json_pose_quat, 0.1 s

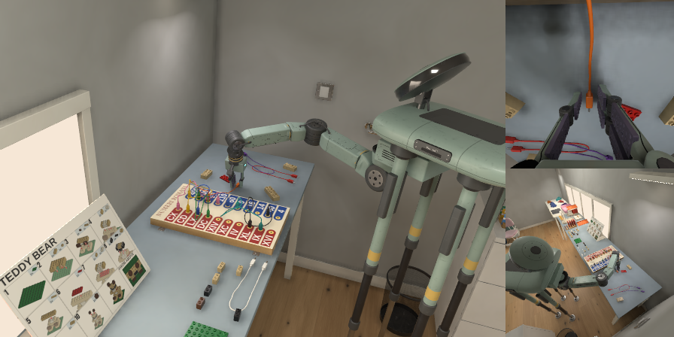R 757 310 803, 14 -22 -97, 84 55 0, 26. Base. Camera -531 1322 1749, 67 -57 -47, -62 -78 7
{"arm": {"position": [0.757, 0.310, 0.803], "rotation": [0.116, 0.472, 0.872, -0.061], "gripper": 0.026}, "base": [0.000, 0.000, 0.000]}

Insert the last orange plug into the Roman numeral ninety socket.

{"arm": {"position": [0.757, 0.310, 0.802], "gripper": 0.000}}
